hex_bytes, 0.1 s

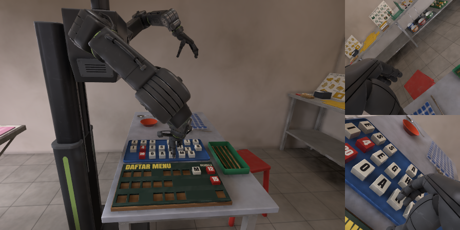R 15 424 723, 0 100 -1, -11 1 99, 43, tips 12 12 105, 20 67 106, 5 67 106, -8 34 53, -19 33 47. L 78 12 1013, 0 100 0, -99 0 -11, 81, tips 13 10 103, 18 -89 104, 3 -90 105, -11 -90 102, -24 -88 86. Base. Camera 482, 1 32 95, 100 -3 0

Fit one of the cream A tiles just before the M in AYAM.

87A8938348007FE7F47A6800800800800800800800800800800800800800800800800800800800800800000800800800800800800800800800800800800800800800800800800
